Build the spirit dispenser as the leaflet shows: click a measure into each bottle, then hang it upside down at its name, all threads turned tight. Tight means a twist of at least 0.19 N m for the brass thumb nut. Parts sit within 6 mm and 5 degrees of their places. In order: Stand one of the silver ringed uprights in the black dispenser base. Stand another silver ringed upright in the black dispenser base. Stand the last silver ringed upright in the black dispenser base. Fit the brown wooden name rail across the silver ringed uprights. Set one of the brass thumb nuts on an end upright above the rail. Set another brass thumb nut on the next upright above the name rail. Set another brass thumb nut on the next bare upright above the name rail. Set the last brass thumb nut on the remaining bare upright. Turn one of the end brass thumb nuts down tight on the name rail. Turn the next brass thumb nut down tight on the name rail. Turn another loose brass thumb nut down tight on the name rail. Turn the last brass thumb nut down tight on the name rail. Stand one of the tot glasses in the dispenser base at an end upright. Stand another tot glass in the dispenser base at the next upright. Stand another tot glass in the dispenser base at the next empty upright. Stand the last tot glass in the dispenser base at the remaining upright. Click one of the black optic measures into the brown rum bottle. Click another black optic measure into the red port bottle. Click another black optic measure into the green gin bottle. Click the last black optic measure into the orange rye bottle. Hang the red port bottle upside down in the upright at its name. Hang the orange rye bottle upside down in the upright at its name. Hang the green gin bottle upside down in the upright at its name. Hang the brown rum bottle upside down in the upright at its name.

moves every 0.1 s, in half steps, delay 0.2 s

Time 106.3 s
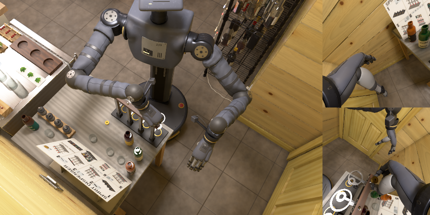C565 R506789368494600507579509439009t516531624i516564626m506545563r490543555l478542551e419763409 L555805330500600500555500583096t515512623i521394624m504394625r487393622l472396602e618793401

hold
hold
hold
R497502499498500494500
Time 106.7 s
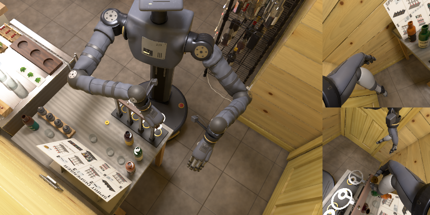C565 R506789368491599510578513439009t516531624i516564626m506545563r490543555l478542551e421761408 L555805330500600500555500583096t515512623i521394624m504394625r487393622l472396602e618793401

R493504500498500489500
R492508503497500492500
R497510502
R500510500
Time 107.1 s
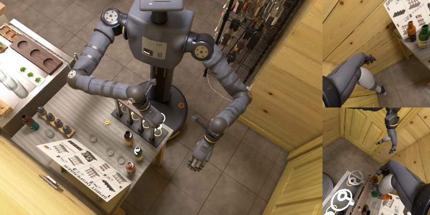C565 R506789368495600509579509439009t516531624i516564626m506545563r490543555l478542551e419763409 L555805330500600500555500583096t515512623i521394624m504394625r487393622l472396602e618793401

R502508499
R500506500
R497502502
R495500503
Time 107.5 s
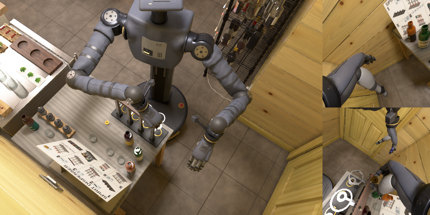C565 R506791368496600508579508439009t516531624i516564626m506545563r490543556l478542551e418765410 L555805330500600500555500583096t515512623i521394624m504394625r487393622l472396602e618793401

R496500505
R498500504
R497500502
R497500502
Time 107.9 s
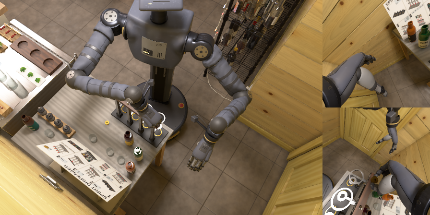C565 R505792369497600508579508439009t516531624i516564626m506545563r490543555l478542551e417765410 L555805330500600500555500583096t515512623i521394624m504394625r487393622l472396602e618793401

R497500502
R498502501496500493500
R499504503491500487500
R499508503489500486500
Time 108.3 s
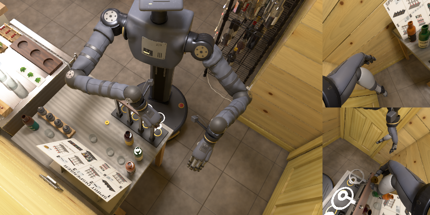C565 R504792369496600508579508439009t516531624i516564626m506545563r490543555l478542551e416766410 L555805330500600500555500583096t515512623i521394624m504394625r487393622l472396602e618793401

R498508501490500488500
R500506500495500492500
R500502500498500497500
hold
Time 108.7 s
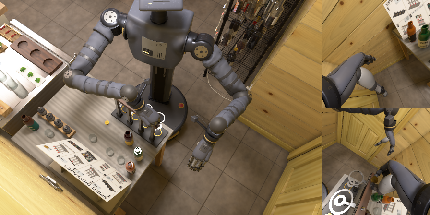C565 R504794369506600501579496439009t516531624i516564626m506545563r490543555l478542551e412771414 L555805330500600500555500583096t515512623i521394624m504394625r487393622l472396602e618793401

hold
Rt501521493
hold
hold
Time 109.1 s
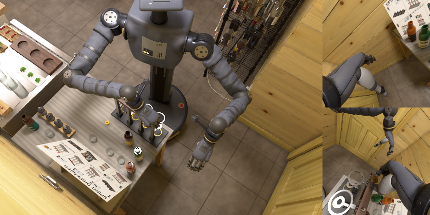C565 R505794369508600500579494439009t516531624i516564626m506545563r490543556l478542551e412772415 L555805330500600500555500583096t515512623i521394624m504394625r487393622l472396602e618793401

Rt500511497i501489497
Rt501500500i500499500
Rt501498500i500501500
Rt500498500i500503500
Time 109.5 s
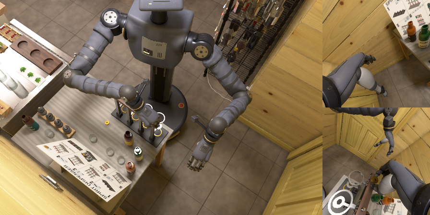C565 R505794369508600500579494439010t516530624i516564626m506545563r490543556l478542551e412772415 L555805330500600500555500583096t515512623i521394624m504394625r487393622l472396602e618793401

Rt500497500i500504500
Rt500493500i500508500m500499503r500499502l500499501
Rt499493500i500506500m500499506r500496504l501497503
Rt499495500r500499505l500499504
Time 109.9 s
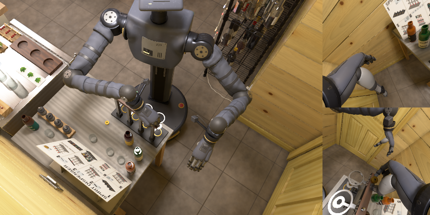C565 R505794369508600500579494439015t516527624i516568626m506545563r490543556l478542551e412772415 L555805330500600500555500583096t515512623i521394624m504394625r487393622l472396602e618793401

Rm500500506r500499503l501498504
Rm500500506r500500506l500499506
Rm500499505
Rr500499504
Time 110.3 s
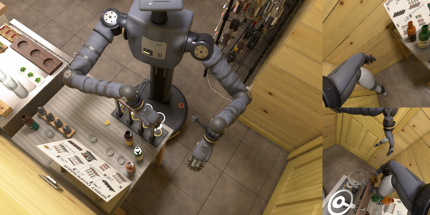C565 R505794369508600500579494439023t515521624i516573626m506544570r490541561l478540555e412772415 L555805330500600500555500583096t515512623i521394624m504394625r487393622l472396602e618793401

Rr500500502
hold
hold
Rl501500500
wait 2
R500488500
R498476501
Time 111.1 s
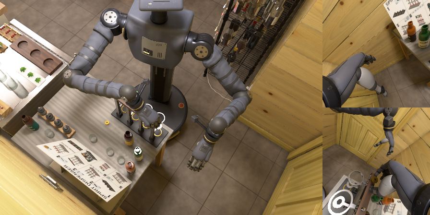C565 R505794369508600500579494439023t515521624i516573626m506543574r490540566l479539559e412772415 L555805330500600500555500583096t515512623i521394624m504394625r487393622l472396602e618793401

R487464501
R472460504502500499500
R446476508505498497500
R423506513508496495500
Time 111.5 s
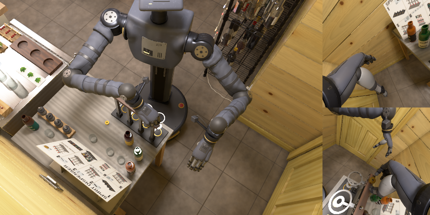C565 R503789369508600500579494439023t515521624i516573626m506543574r490540566l479539559e411769415 L555805330500600500555500583096t515512623i521394624m504394625r487393622l472396602e618793401

R413532515508496495500
R414550517508496495500e440528569
R419560521507496496500
R422566523506498498500
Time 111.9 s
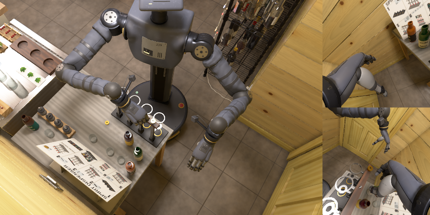C565 R488789372511599505580494440023t515521624i516573626m506543574r490540566l479539559e401771424 L555805330500600500555500583096t515512623i521394624m504394625r487393622l472396602e618793401

R427568527506500498500
R431570530504502500500
R432572531501504502500
R433574533499504506500
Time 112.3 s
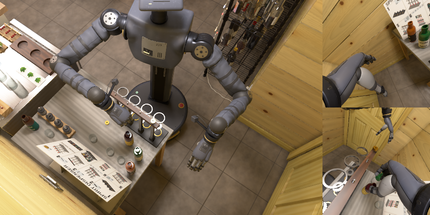C565 R471803377513599510581495441023t515521624i516573626m506543574r490540566l479539559e390777440 L555805330500600500555500583096t515512623i521394624m504394625r487393622l472396602e618793401

R437574535497506507500
R441572538495510508500
R442574539493512512500
R442576539491514513500
